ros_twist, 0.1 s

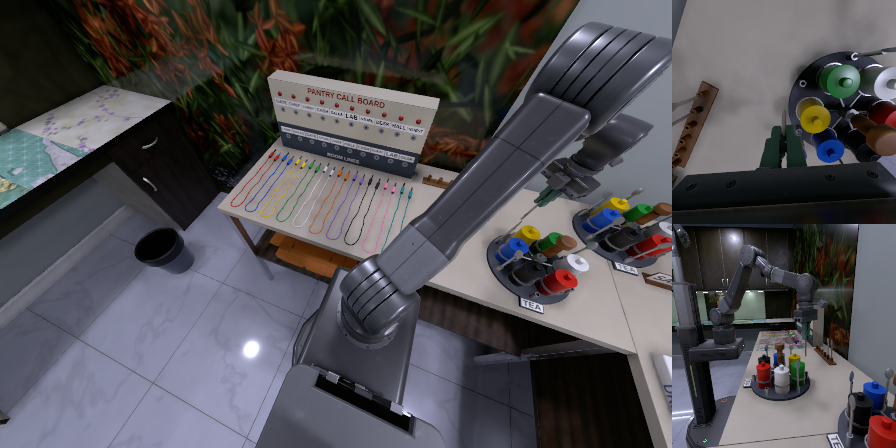R 540 -394 177, 0 0 -100, -80 -60 0, 5. Base. Camera -101 24 699, 53 21 -82, 37 -93 0

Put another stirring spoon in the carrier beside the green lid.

twist: {linear: {x: -0.014, y: -0.077, z: 0.004}, angular: {x: 0.01, y: 0.00, z: -0.64}}
gripper: {position: 0.000}
cmd_vel: {linear: {x: 0.000, y: 0.000}, angular: {z: 0.00}}
